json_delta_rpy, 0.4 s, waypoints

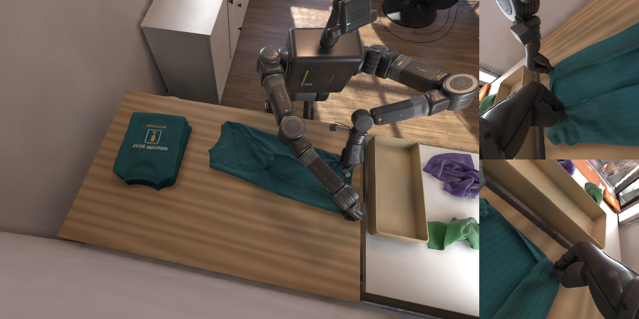R 620 91 20, -2 -14 -99, 19 97 -14, 0, tips 14 40 124, 22 51 126, 3 49 127, -13 47 121, -27 49 109. L 427 97 68, -8 0 -100, -100 4 8, 0, tips 14 -43 124, 22 -52 126, 3 -51 126, -13 -47 121, -27 -49 109. Base. Camera 842 -348 1070, -40 0 -92, 2 100 -1

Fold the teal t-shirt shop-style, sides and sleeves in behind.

{"right": {"position": {"x": 0.0, "y": -0.1, "z": -0.3}, "thumb": {"thumb_x": 6.1, "thumb_y": 36.4, "thumb_z": -19.9}, "index": {"index_x": -3.0, "index_y": -20.9, "index_z": -9.8}, "middle": {"middle_x": 2.3, "middle_y": -12.7, "middle_z": -7.0}, "ring": {"ring_x": 0.0, "ring_y": 0.2, "ring_z": 0.4}, "little": {"little_x": 0.1, "little_y": 0.2, "little_z": 0.0}}, "left": {"position": {"x": -15.2, "y": 13.4, "z": 15.9}, "rotation": {"roll": 0.6, "pitch": 3.3, "yaw": 1.4}, "thumb": {"thumb_x": 5.3, "thumb_y": -35.7, "thumb_z": -19.7}, "index": {"index_x": -2.9, "index_y": 22.8, "index_z": -11.2}, "middle": {"middle_x": 1.5, "middle_y": 11.6, "middle_z": -6.3}, "ring": {"ring_x": 0.0, "ring_y": -0.7, "ring_z": -0.1}, "little": {"little_x": -0.1, "little_y": 0.1, "little_z": 0.0}}, "base": {"forward": 0.0, "left": 0.1, "turn_left": 0.0}}
